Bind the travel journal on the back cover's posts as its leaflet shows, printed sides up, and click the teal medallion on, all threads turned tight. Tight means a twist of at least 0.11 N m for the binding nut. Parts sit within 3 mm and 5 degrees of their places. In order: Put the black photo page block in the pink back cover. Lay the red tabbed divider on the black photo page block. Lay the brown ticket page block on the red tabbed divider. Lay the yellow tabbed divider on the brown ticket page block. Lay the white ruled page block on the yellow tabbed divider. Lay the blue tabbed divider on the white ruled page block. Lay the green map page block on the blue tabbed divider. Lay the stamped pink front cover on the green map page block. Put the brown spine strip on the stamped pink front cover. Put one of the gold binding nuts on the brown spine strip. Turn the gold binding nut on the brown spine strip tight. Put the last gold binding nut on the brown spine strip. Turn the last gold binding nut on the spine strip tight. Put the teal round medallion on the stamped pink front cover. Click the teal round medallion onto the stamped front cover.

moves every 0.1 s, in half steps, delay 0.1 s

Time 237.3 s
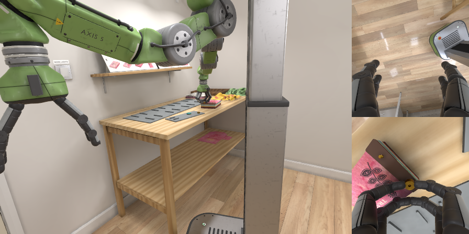C514 R549571615497599510404500473014t518485630i518515630m482505629r482495629e548493534 L440531331500600500580500561126t518574647i518426647m482426647r482574647e499487377

R516498495500610500500
R515498492500612500500
R514498488500612500500
R513498485500612500500
R509498484500612500500
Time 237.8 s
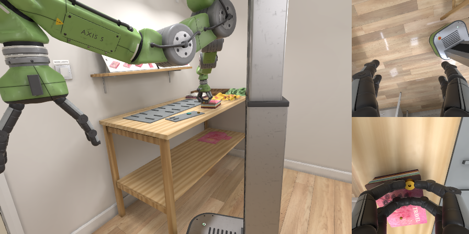C514 R553571614507599508428499569014t519485630i518515630m482505629r482495629e547492534 L440531331500600500580500561126t518574647i518426647m482426647r482574647e499487376

R506498481498612499500
R504498480498612499500
R500498481500612500500
R497498482500612500500e501488511
R493498483500612500500e501486511
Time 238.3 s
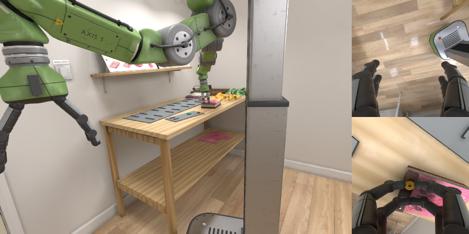C514 R555571610510599498523500597014t519485630i518515630m482505629r482495629e547488537 L440531331500600500580500561126t518574647i518426647m482426647r482574647e499487376

R490498484500612500500e502486513
R487498488500612500500e502486513
R487498489500612500500
R485498493499612502500
R484498497499612502500
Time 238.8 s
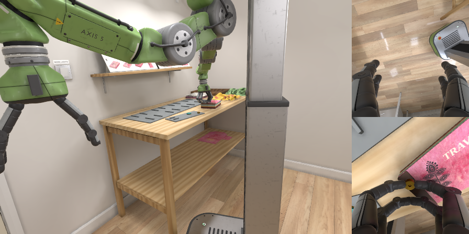C514 R552571606504599490596499530014t519485630i518515630m482505629r482495629e547484539 L440531331500600500580500561126t518574647i518426647m482426647r482574647e499486377

R483498501500612500500
R484498503500610500500e503502497
R488498505500594500500e502508494
R492498506500572500500e501502496
R495498503500540500500
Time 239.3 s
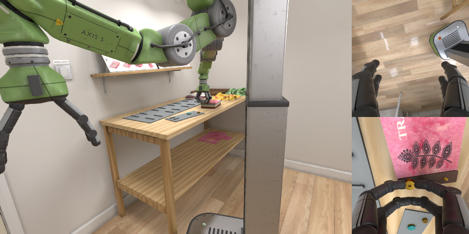C514 R547571607494599491577499436014t519485630i518515630m482505629r482495629e548483540 L440532331500600500580500561126t518574647i518426647m482426647r482574647e499487376

Rt499513492i501480488
Rt499512493i501482490m500484490r500516490
R501498498501500503500t499508496i502487494m500490495r500510494
Rt500509495i502486493m500488493r500512493
Ri502485492r500513492
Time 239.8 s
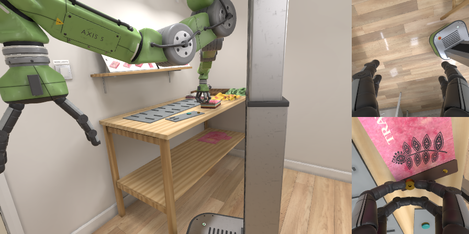C514 R546571608492599493564499423014t518485630i518515630m482505629r482495630e548482540 L440531331500600500580500561126t518574647i518426647m482426647r482574647e499487376

Rt500508496i501488494m500490494r500510494
Rt500503498i500496498m500496498r500504498
Rt500499500i500500501m500501500r500499500
Rt500498500i500501500r500499500
Rt500498500i500501500m500502500r500498500
Rt500498500i500502500m500502500
Rt500495501i500506500m500507500r500493500
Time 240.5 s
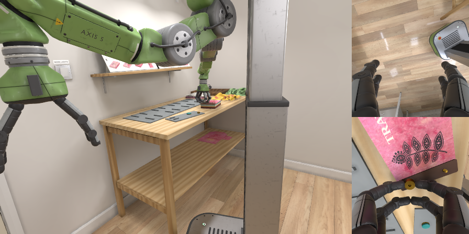C514 R546570608492599493564500423018t518482631i518517631m482508630r482492630e548482540 L440531331500600500580500561126t518574647i518426647m482426647r482574647e499487376

Rt500492501i500509500m500512500r500488500
Ri500509499
Rt500495501i500507500m500507501
Ri500501500
Rt500498500i500497500
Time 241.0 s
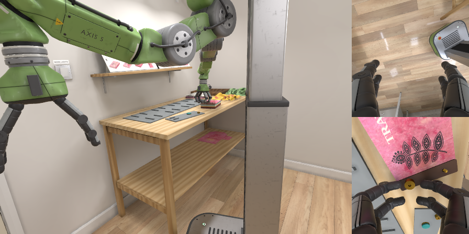C514 R546570608492599493564500423035t518476631i518526630m482519630r482481630e548482540 L440531331500600500580500561126t518574647i518426647m482426647r482574647e499487376

Rt500499500i500494500r500499500
hold
Rt500504500
Rt500505499i500498499m500496498r500504498
Rt500508498i500494497m500492496r500509496
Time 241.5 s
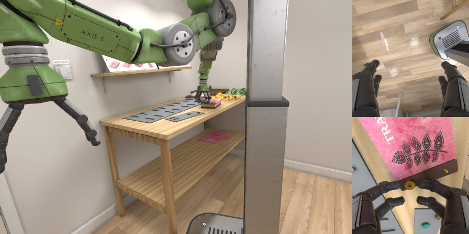C514 R546571608492599493564500423028t518477630i518521630m482520631r482480630e548482540 L440531331500600500580500561126t518574647i518426647m482426647r482574647e499487376

Rt500508497i500490496m500489495r500511495
Rt500500501i500501502m500504502r500496502
R501496498i500504503m500507503
R501496498500496500500t500496503i500506503
R504496495500472500500t500498501i500503501
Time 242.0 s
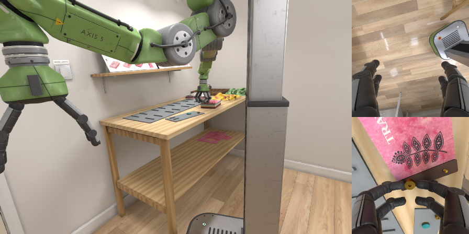C514 R546570608492599493564500424023t518480630i518519630m482518630r482482630e548482540 L440531331500600500580500561126t518574647i518426647m482426647r482574647e499487376

R509496492500444500500i500501500
R513496492500418500500t500500499
R515498492500400500500
R516498495500392500500t500501500
R518498497502388501500
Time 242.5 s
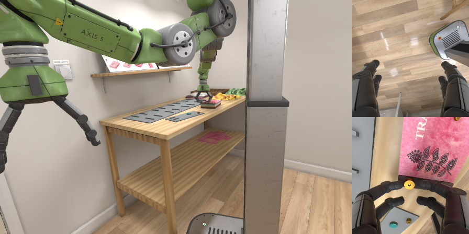C514 R549570606498599489598500480026t518479630i518521631m482520630r482480631e548483540 L440531331500600500580500561126t518574647i518426647m482426647r482574647e499487376

R516498501502388501500
R516498503500390500500
R515498507500390500500e497522491 Le500498500
R513498511500390500500
R512500510500390500500
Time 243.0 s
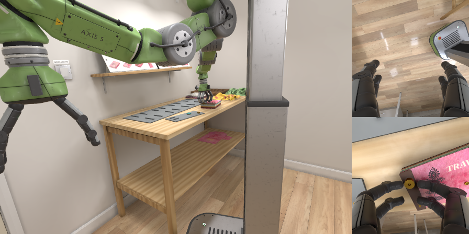C514 R553570608508599493567500574025t518480631i518521631m482520630r482480631e547487538 L439532331500600500580500561126t518574647i518426647m482426647r482574647e499486377

R508498513502390501500
R504498514502390501500
R500498515500390500500
R496498513500388500500
R493498515502388501500
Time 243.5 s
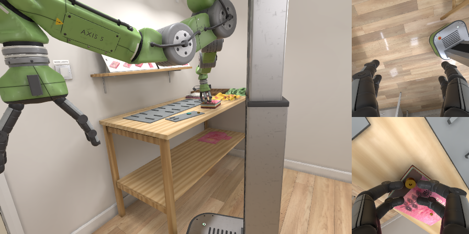C514 R554570612510599503471500596025t518480631i518521631m482520630r482480631e546492535 L440531331500600500580500561126t518574647i518426647m482426647r482574647e499486377

R493500510502390501500
R491498510500390500500
R487498507500390500500
R484498503502388501500
R485498500502388501500
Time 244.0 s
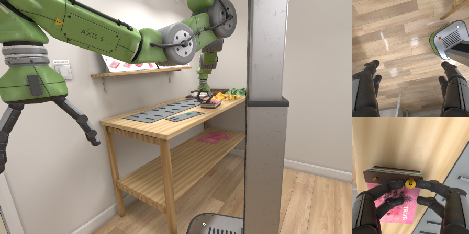C514 R551570615502599510403500524025t518480631i518521631m482520630r482480631e547494533 L440531331500600500580500561126t518574647i518426647m482426647r482574647e499486377

R484498497500390500500
R485498493500390500500
R487498489500390500500
R489498488500390500500
R492498485500388500500
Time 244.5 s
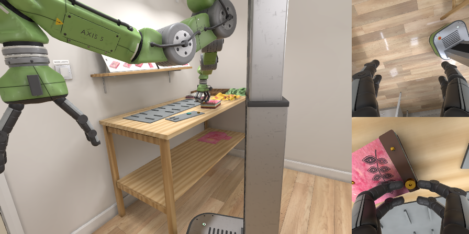C514 R547570614493599507429500429025t518480631i518521631m482520630r482480631e548495533 L440531331500600500580500561126t518574647i518426647m482426647r482574647e499486377

R495500482500388500500
R497498482502392501500
R498500485499408502500
R502500488499430502500
R502500492500460500500
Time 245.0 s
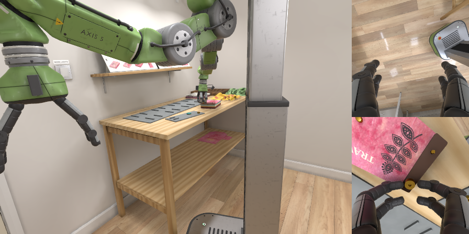C514 R545570610489599498516500401025t518480631i518521631m482520630r482480631e548494535 L440531331500600500580500561126t518574647i518426647m482426647r482574647e499486377

hold
R503500499
hold
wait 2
R499500497t500505500i500495500m500495500r500505500
hold
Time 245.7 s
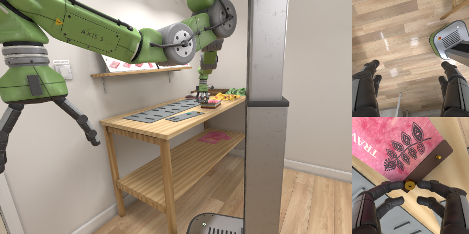C514 R546571610490599497527500404024t518480631i518520630m482520630r482480631e548494536 L440531331500600500580500561126t518574647i518426647m482426647r482574647e499486377

R499500497r500505500
Rt500498500i500495500m500495500r500505500
Ri500501500m500495500r500505500
Ri500501500r500505500
Rm500495500r500505500
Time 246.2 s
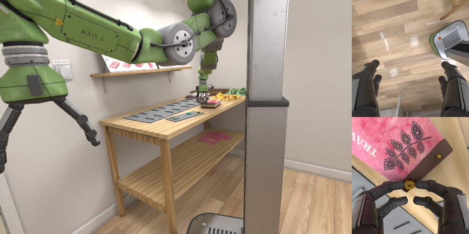C514 R545571609490599497526500404018t518482630i518516630m482512630r482487631e548494536 L440531331500600500580500561126t518574647i518426647m482426647r482574647e499486377

R500500500500504500500m500495500r500505500
R499500502500526500500m500495500r500505500
R500500506500554500500m500495500r500505499
R501500511500582500500t500506498i500493497m500494496r500507496
R505500512500600500500t500512495i500485493m500487491r500513491
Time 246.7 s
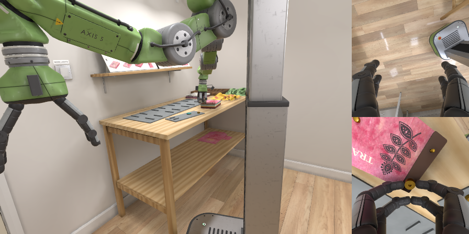C514 R545571611490599500499500400019t518482630i518517630m482506631r482493631e548494535 L440531331500600500580500561126t518574647i518426647m482426647r482574647e499486377

R507498513502608501500t500515492i500479488m500482485r500519485
R509498511502610501500t500514493i500481489m500482487r500518487
R512498510500610500500i500480489r500518487
R515498507500610500500
R516498503500610500500i500480488
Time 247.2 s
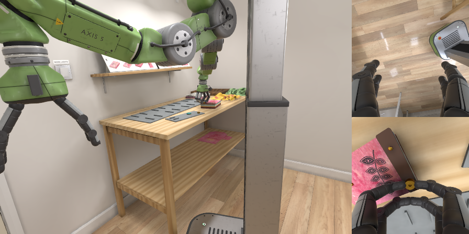C514 R547571615495599509415500447014t518485630i518515630m482505629r482495629e548494534 L440531331500600500580500561126t518574647i518426647m482426647r482574647e499486377

R516500501502610501500
R517500499502610501500
R516500495500610500500
R516500490500612500500
R514500488500612500500
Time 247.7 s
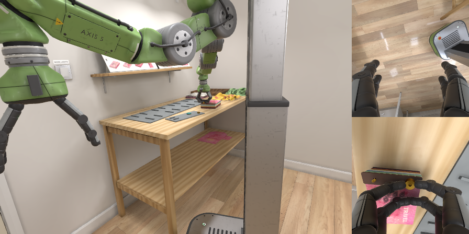C514 R552571615505599509411500545014t518485630i518515630m482505629r482495629e547493533 L440531331500600500580500561126t518574647i518426647m482426647r482574647e499486377

R511500487500610500500
R509500484500610500500
R505500483500610500500
R503500482500610500500
R499500483500610500500
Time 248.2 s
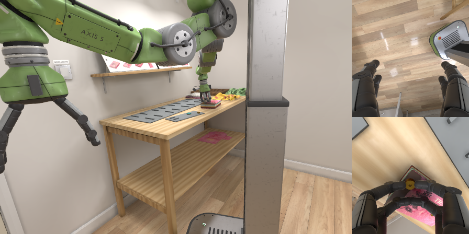C514 R554571611510599501492500600014t518485630i518515630m482505629r482495629e546490535 L440531331500600500580500561126t518574647i518426647m482426647r482574647e499486377

R495498482500612500500
R492498485498610499500
R490500486498610499500
R489500488500610500500
R486500491500610500500
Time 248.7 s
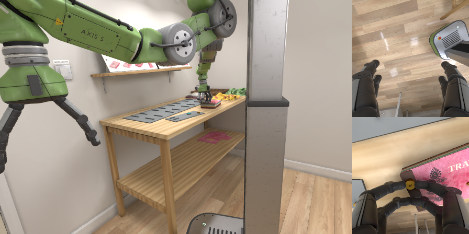C514 R552571607507599491581500558014t518485630i518515630m482505629r482495629e546484539 L440531331500600500580500561126t518574647i518426647m482426647r482574647e499486377

R485498493500610500500
R484500497500610500500
R485500502500612500500
R486498504500608500500
R490498505500592500500
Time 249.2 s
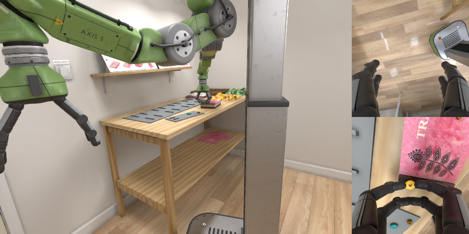C514 R548571606496599490592499461014t518485630i518515630m482505629r482495629e547479541 L440531331500600500580500561126t518574647i518426647m482426647r482574647e499486377

R492498504499572502500
R497498501499540502500
R500498500500514500500
hold
hold
